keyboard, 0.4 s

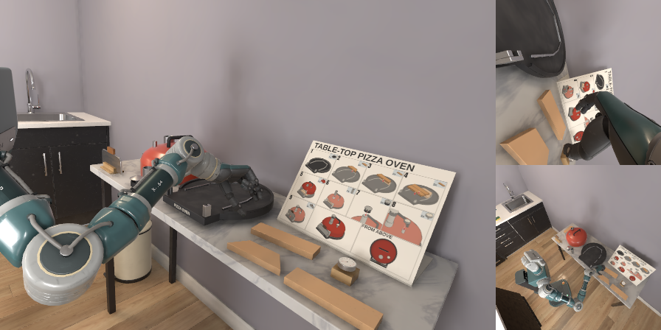R 33 299 711, 65 74 -17, 46 -20 86, 68, tips 15 5 124, 23 88 126, 6 88 125, -10 40 67, -21 39 60. Base. Camera 1284, 2 26 96, 100 -9 0

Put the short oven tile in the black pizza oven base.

> d1 f46 s31 k5 e7 j11
